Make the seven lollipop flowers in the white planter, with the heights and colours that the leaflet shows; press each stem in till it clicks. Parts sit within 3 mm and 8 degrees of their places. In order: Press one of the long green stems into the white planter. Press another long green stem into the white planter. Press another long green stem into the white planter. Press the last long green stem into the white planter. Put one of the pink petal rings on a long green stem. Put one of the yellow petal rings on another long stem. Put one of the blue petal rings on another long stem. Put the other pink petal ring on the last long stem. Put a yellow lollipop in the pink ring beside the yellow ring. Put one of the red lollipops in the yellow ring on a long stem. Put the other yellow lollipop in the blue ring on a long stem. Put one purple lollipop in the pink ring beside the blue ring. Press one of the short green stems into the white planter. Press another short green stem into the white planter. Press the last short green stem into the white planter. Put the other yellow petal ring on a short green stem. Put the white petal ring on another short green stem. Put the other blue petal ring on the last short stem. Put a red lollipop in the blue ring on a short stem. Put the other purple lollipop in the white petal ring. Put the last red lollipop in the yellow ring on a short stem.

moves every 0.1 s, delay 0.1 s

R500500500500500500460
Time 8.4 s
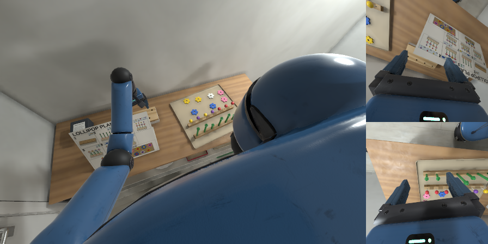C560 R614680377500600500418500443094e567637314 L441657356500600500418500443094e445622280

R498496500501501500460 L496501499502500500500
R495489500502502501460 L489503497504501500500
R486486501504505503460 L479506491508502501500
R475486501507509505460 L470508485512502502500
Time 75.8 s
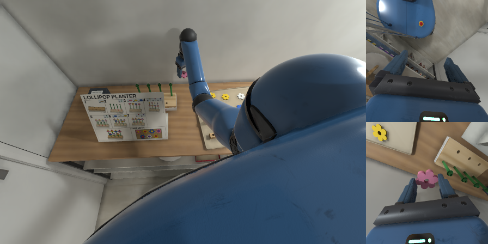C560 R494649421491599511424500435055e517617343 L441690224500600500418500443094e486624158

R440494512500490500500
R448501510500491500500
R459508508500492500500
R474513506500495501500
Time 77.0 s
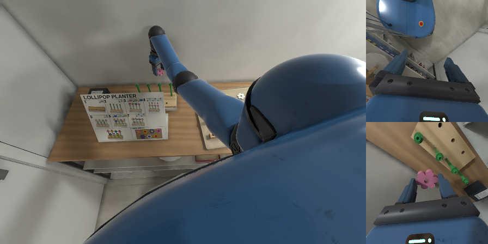C560 R464652427490599508437500423055e503600349 L441690224500600500418500443094e486624159

B496499528
R500499499 B494499544
B492499552
B492499551
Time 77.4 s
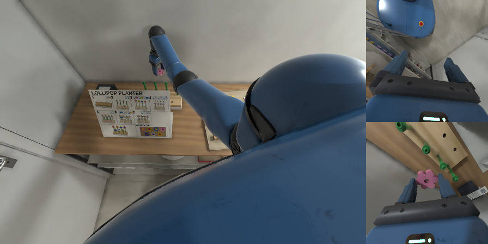C560 R464653427490599508437500423055e501600348 L441690224500600500418500443094e487624157

B494499542
B496499525
hold
hold
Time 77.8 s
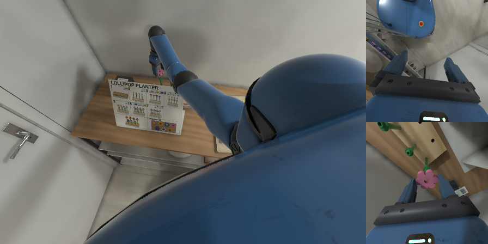C560 R464652427490599509437501423055e503600350 L441690224500600500418500443094e486624159

hold
hold
hold
hold
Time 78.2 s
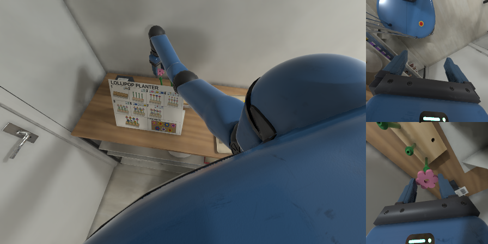C560 R464653427490599508437500423055e503600349 L441690224500600500418500443094e486624158

hold
hold
hold
R500508501
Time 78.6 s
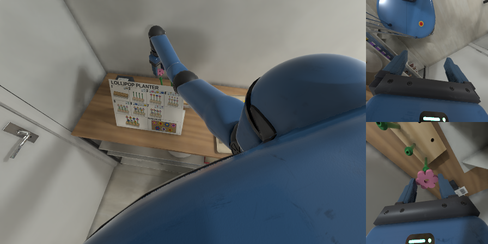C560 R464652427490599509437500423055e503600349 L441690224500600500418500443094e486624159

R499516501
R500519500
R500518500
R500514500
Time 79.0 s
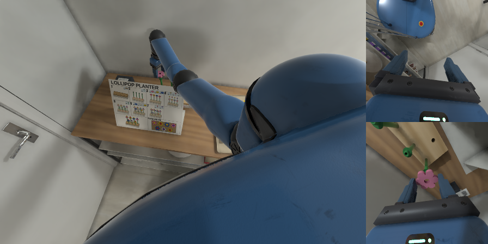C560 R464659427490599508437500423055e503599349 L441690224500600500418500443094e486624159

R500509500
R500506500
R500507499
R500507499
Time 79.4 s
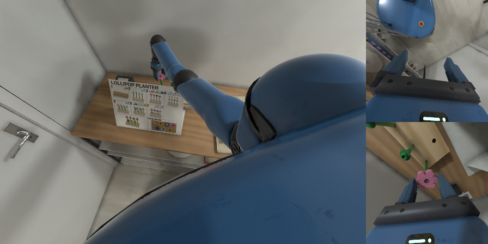C560 R464663427490599508437500423055e503599349 L441690224500600500418500443094e486624159

R501508499
R501506499
hold
hold
